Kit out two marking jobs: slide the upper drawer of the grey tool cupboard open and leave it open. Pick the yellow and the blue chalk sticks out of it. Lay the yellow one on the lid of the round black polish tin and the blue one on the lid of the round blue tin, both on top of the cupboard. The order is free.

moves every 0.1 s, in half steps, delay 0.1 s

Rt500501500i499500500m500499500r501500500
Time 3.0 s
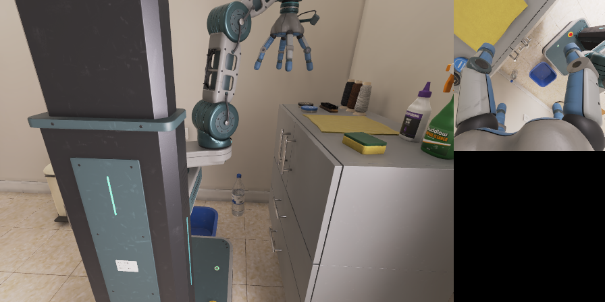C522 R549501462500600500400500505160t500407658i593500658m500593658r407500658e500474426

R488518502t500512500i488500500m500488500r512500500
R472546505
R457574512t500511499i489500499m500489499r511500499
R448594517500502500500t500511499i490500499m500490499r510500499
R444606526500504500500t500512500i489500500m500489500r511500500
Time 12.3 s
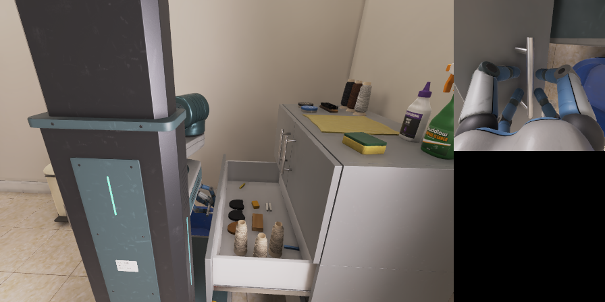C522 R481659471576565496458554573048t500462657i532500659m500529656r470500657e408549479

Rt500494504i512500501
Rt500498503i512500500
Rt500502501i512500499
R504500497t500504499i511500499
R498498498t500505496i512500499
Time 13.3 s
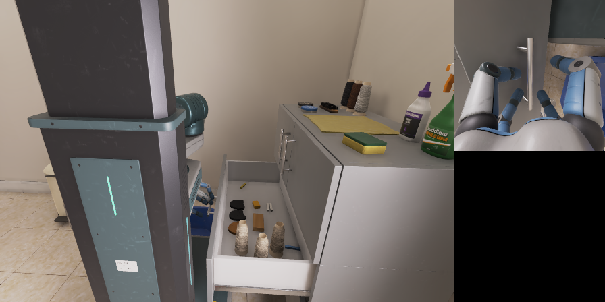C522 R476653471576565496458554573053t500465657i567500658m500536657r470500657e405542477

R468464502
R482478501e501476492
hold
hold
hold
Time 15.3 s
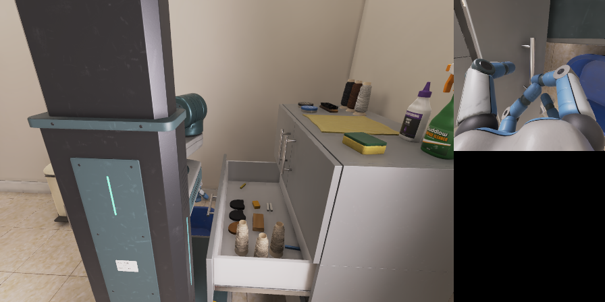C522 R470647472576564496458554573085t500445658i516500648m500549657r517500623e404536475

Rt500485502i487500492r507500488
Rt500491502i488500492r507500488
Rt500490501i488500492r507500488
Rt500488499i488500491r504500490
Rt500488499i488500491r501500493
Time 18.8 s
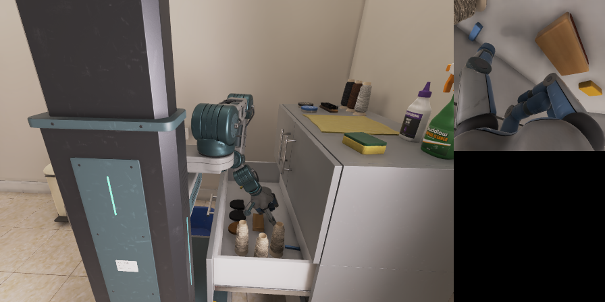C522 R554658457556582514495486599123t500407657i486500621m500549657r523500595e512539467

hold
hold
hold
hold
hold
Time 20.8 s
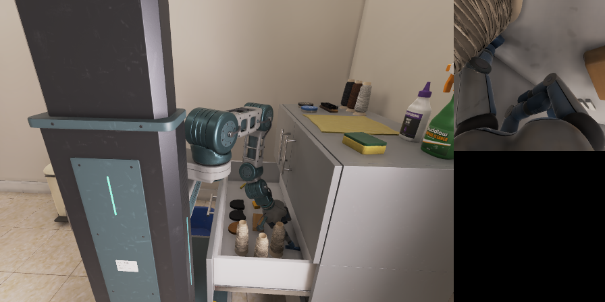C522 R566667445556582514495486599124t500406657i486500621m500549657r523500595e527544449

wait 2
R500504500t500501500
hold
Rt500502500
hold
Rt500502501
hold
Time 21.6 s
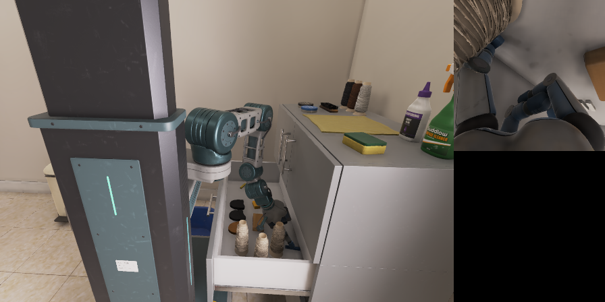C522 R566667445556582514495487599123t500407657i486500621m500549657r523500595e527545449

R498502500t500501502
R487502508
R477502516
R469504520t500502500
R463504521
R458502524t500498497e444506528
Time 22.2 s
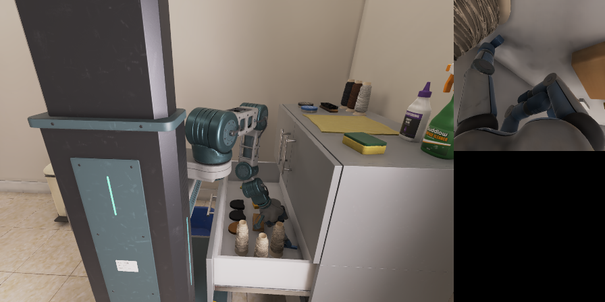C522 R561667448556582513495487599124t500406658i486500621m500549657r523500595e520546455

R454502525t500499497e438506529
R449502523t500501498
R445502524t500503501
R447500520t500504504
R448500517t500507505
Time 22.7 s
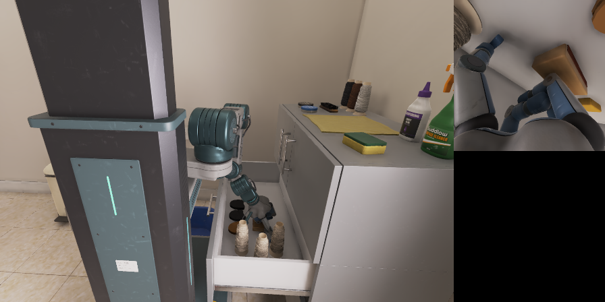C522 R550667454556582514495486599124t500406655i486500621m500549657r523500595e506547462

R452502517t500508505
R454502516t500507504
R456504514t500501502
R461504511t500496499
R475498507t500491495
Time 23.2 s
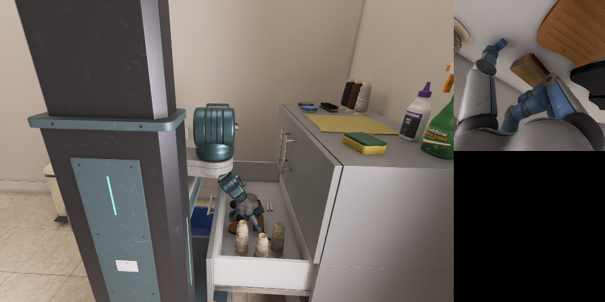C522 R537667458556581513495487599120t500410661i486500621m500549657r523500595e486548467

R491490504t500492495
R498474500t500493495
R500464500t500500498
R500472500t500503501
Rt500504502
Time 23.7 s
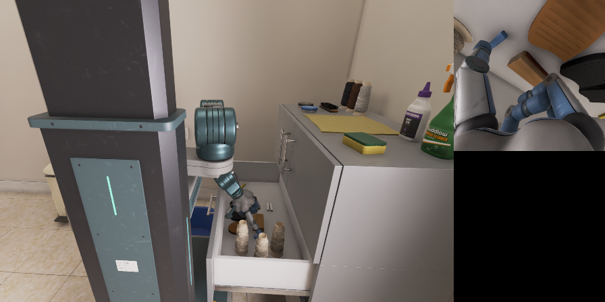C522 R534661458556582514495486599127t500403655i486500621m500549657r523500595e484543467

Rt500503502
hold
hold
Rt500509501
Rt500521505
Rt500521505
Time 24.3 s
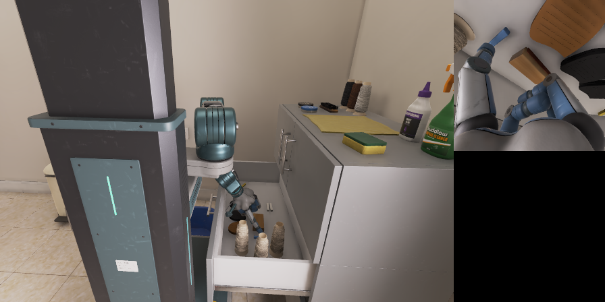C522 R534661458556582514495486599118t500412658i486500621m500549657r523500595e484542467

Rt500521502
Rt500514500
Rt500511498
Rt500511497
Rt500511497
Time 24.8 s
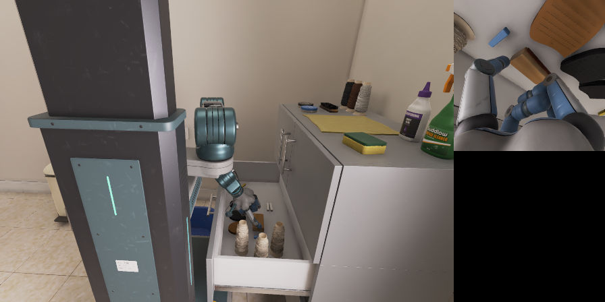C522 R534661458556582514495486599090t500440661i486500621m500549657r523500595e484542467

Rt500509497
hold
hold
hold
R500490498505512505500
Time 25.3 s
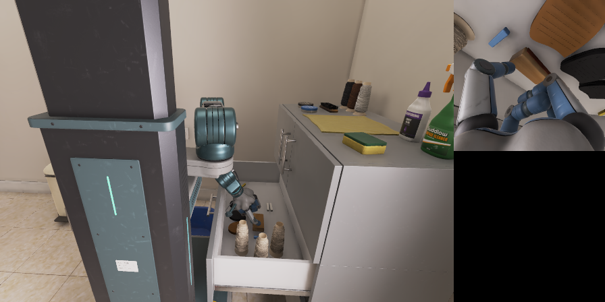C522 R534661458556582514495486599079t500451657i486500621m500549657r523500595e484542467

R502482498512526512500
R507482495518536519500e559448475
R513490492518542523500
R516494487518546523500
R514498485516548523500
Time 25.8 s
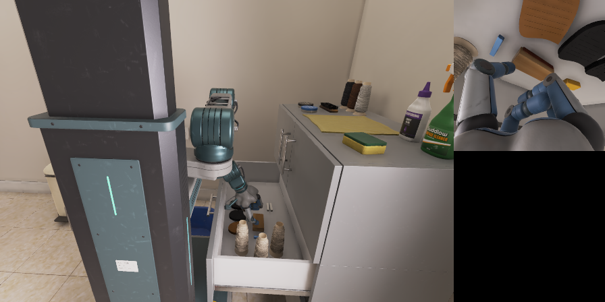C522 R536658456546588510530474592079t500451657i486500621m500549657r523500595e498531462

R511498482516550523500
R509496482514550524500
R506496479512550524500
R504494477512552522500e550472452
R501492473510552521500
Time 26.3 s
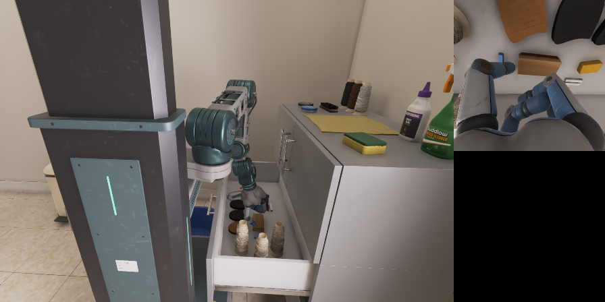C522 R538657451530595504572475564079t500451657i486500621m500549657r523500595e514524452

R501488471508552521500
R501486471506554521500
R501484469504554520500
R501484469499554518500
R503484469499554518500
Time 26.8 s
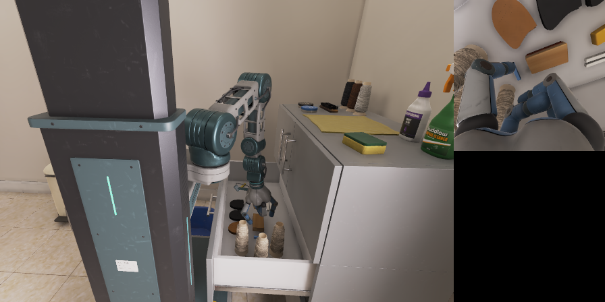C522 R537654443513599497597488521079t500451657i486500621m500549657r523500595e524517442

R505486473499550516500
R506490475497546515500e524496463
R507502482496540511500
R506510487496532509500
R503512495497518507500
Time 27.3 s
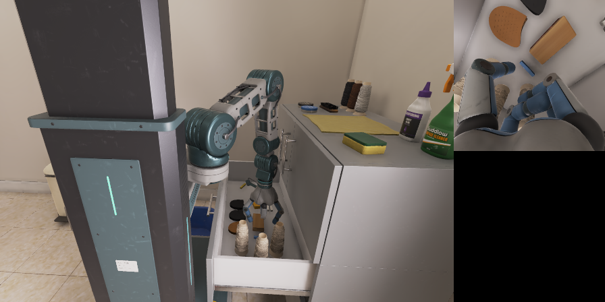C522 R539653437499600492598499482079t500451657i486500621m500549657r523500595e530516435

R500504500498506502500
hold
hold
hold
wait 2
R500516498i496500494r501500503
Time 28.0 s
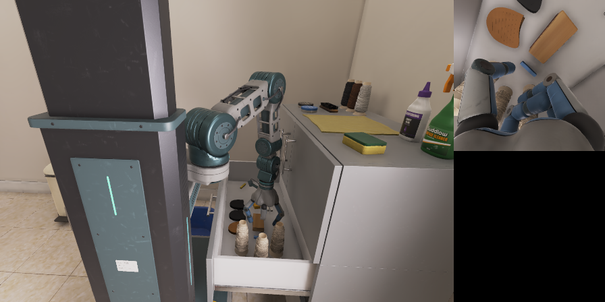C522 R539653437498600491598500479079t500451657i486500621m500549657r523500595e531517435

R499532496
R499542494
R497544494i496500494
R497544496
R497542496
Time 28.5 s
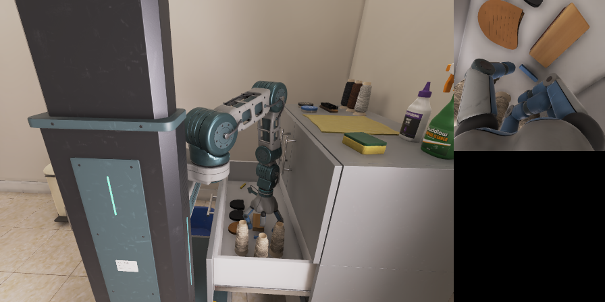C522 R538662436498600491598500479079t500451657i487500622m500549657r523500595e533524437

R500536498
R500532498
R500528498
R500524498
R500514500
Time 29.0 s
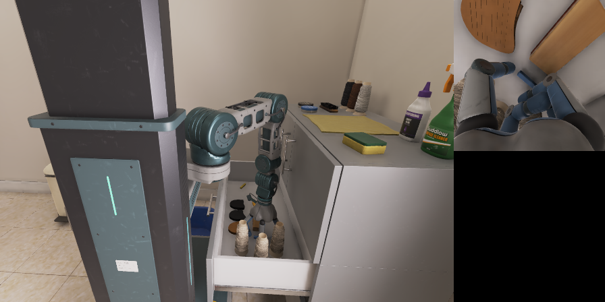C522 R538671435498600491598500479079t500451657i487500622m500549657r523500595e535534439

hold
Rt500500501
hold
Rt500499502
R500502500
R500498500
R500498500t500497500
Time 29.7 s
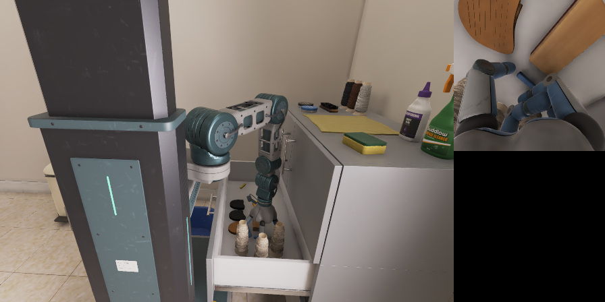C522 R538672435498600492598501479079t500451658i487500622m500550657r523500595e536535438

R500498500
Rt500498498
Rt500501499
hold
Rt500508500m500495500
Rt500507501m500496501
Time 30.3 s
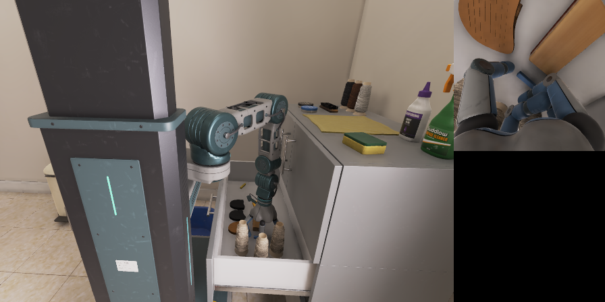C522 R538671435498600491598500479081t500450657i487500622m500550657r523500595e536534439

Rt500507501m500496501
Rt500508500m500496500
Rt500509499m500495500
Rm500494500
Rm500495500
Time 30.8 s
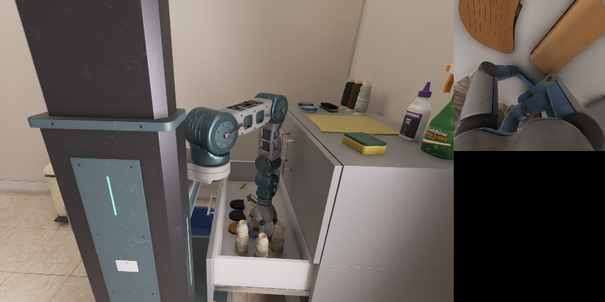C522 R538671435498600491598500479060t500463658i487500622m500543658r523500595e536534439

Rm500495500
Rt500502500m500494499
Rt500503500m500493498
Rt500504500m500492498
Rt500505500
Rt500506499
Rt500507498
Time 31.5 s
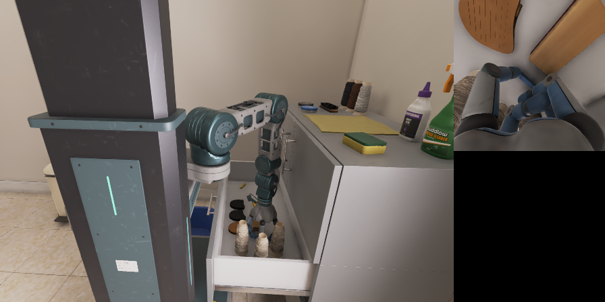C522 R538671435498600491598500479055t500465658i487500622m500539658r523500595e536534439

R500492500
R500474500
R500454502e486456488
R500436502
R498444500
R500472500
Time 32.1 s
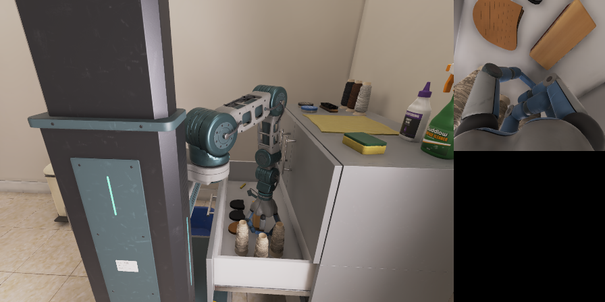C522 R538661436499600492598500479055t500466658i487500622m500540658r523500595e533523436

R500494500
hold
hold
R494466501502488500500
R487430504504474497500
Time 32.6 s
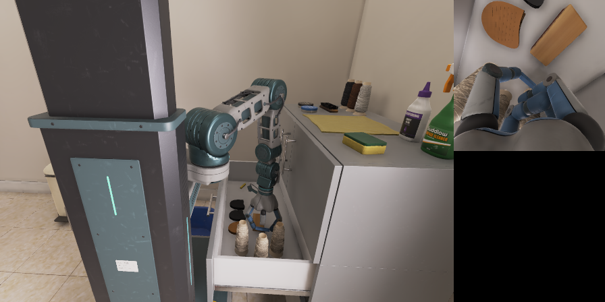C522 R538658436498600491598500480055t500466658i487500622m500540658r523500595e532520435

R474402513503460495500
R465392520503450495500
R461384531503444493500e413396471
R464382537503442493500e408402453
R472380546501440492500e411412447
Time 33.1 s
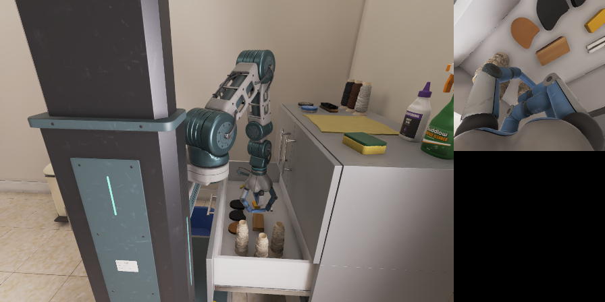C522 R531631441506600496598495521055t500466658i487500622m500540658r523500595e513494428

R481380552501440492500e421428435
R490382559499442492500e435442432
R501384561498444490500
R512386565496444491500
R520386566496446489500
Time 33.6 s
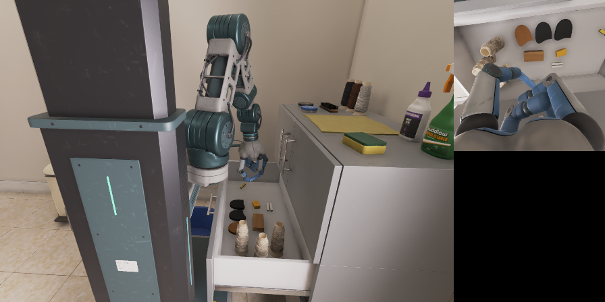C522 R528603454514599502577488563055t500466658i487500622m500540658r523500595e499481415

R528390568496448489500
R535392569494450489500
R545394569494452489500
R551398570494454487500
R557400569494456487500
